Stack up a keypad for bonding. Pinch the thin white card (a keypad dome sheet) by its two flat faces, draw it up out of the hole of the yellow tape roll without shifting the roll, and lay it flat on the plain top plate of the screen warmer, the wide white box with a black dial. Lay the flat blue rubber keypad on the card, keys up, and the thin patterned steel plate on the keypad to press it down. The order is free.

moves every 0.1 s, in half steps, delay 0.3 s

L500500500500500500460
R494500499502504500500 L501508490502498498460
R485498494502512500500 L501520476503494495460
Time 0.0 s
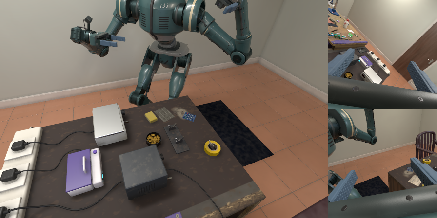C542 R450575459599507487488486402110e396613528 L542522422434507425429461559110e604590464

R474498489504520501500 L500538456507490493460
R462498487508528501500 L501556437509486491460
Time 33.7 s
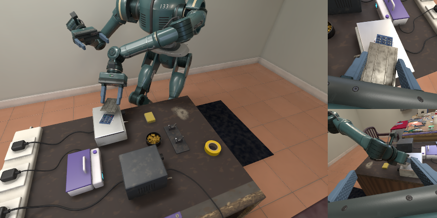C542 R423576450570518431430500428110e387610548 L446615387493567426400500510059e520552432

L496518472
L499516490
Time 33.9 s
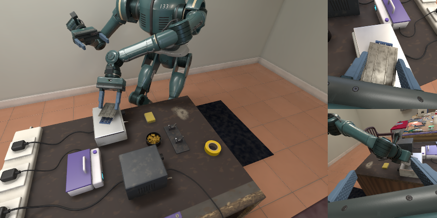C542 R423576450570518431430500428110e387610548 L445617378493567426400500509059e517556433

L500510500
L500504500500500498500
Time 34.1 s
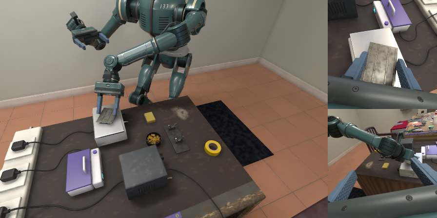C542 R423576450570518431430500428110e387610548 L445620374493567426400500510059e516558433

hold
hold
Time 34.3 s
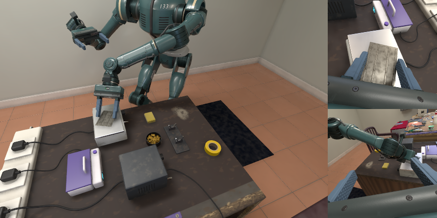C542 R423576450570518431430500428110e387610548 L445621373492567426400500510059e516559434

L500502500
L500498500
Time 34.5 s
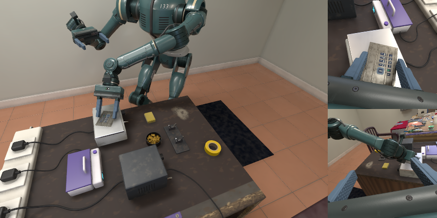C542 R423576450570518431430500428110e387610548 L445621373493567426400500510059e516559434

hold
hold
L500498500500498500514
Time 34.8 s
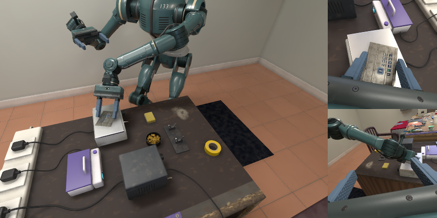C542 R423576450570518431430500428110e387610548 L445621373493567426400500510059e516559434

hold
hold
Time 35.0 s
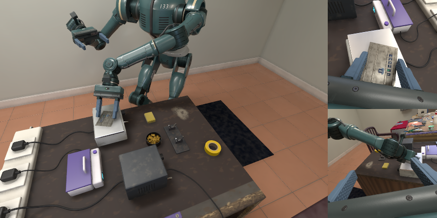C542 R423576450570518431430500428110e387610548 L445621373493567426400501510059e515559434

hold
L500498500
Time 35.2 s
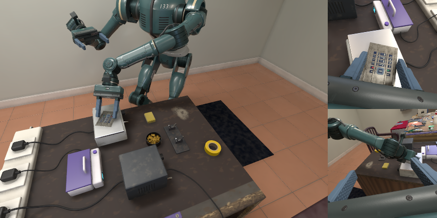C542 R423576450570518431430500428110e387610548 L445621373494567426400501509065e515559434

L500484502
L501464504
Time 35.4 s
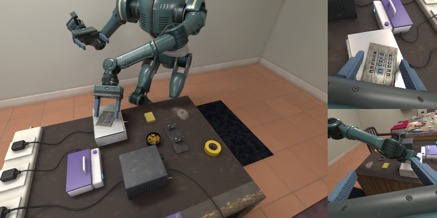C542 R423576450570518431430500428110e387610548 L445621373494567426400501509073e515559434

L503444520e516454496
L505432540e522442495
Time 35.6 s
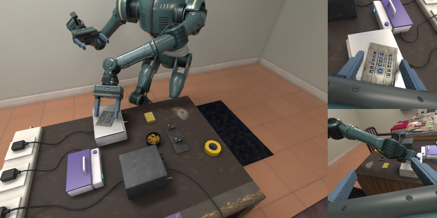C542 R423576450570518431430500428110e387610548 L445620373494567426400501509073e515559434

L507428550500500500500e523446495
L505432550
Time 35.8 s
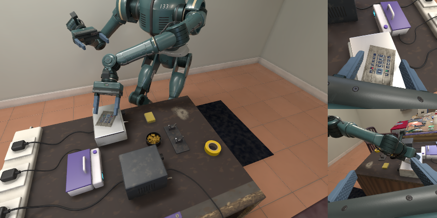C542 R423576450570518431430500428110e387610548 L445615374494567426400501509073e516557433

L503448538
L502464528
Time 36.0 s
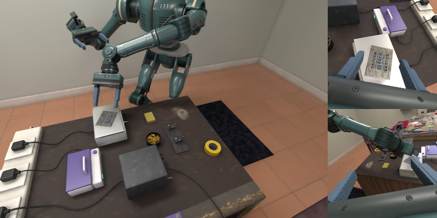C542 R423576450571518431430500428110e387610548 L445607379493567426400500509073e518550433

L502484514
hold
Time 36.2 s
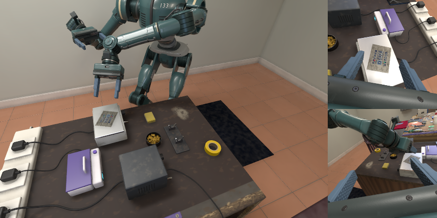C542 R423576450570518431430500428110e387610549 L446600384493567426400500510073e520545432

hold
L500500498
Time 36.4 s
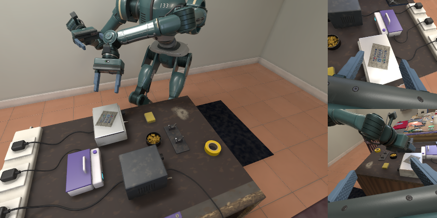C542 R423576450570518431430500428110e387610549 L446597387493567426400500509073e521542433

hold
hold
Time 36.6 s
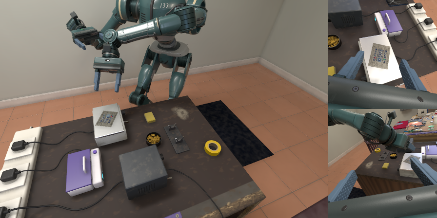C542 R423576450570518431430500428110e387610549 L446597387493567426400500509073e522542433

hold
hold
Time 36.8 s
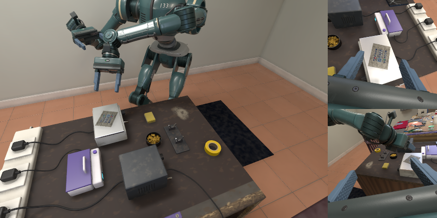C542 R423576450570518431430500428110e387610549 L446597387493567426400500509073e521542433

hold
hold
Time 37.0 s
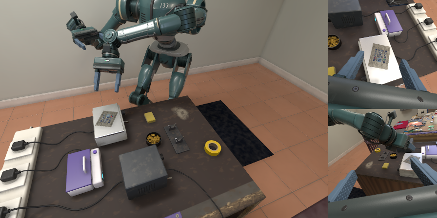C542 R423576450570518431430500428110e387610549 L446597387493567426400500509073e521542433

hold
hold
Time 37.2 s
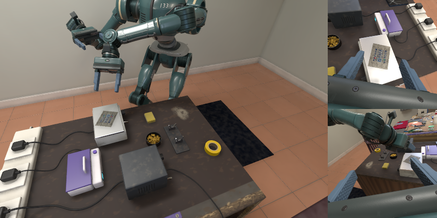C542 R423576450570518431430500428110e387610549 L446597387493567426400500509073e521542433

done
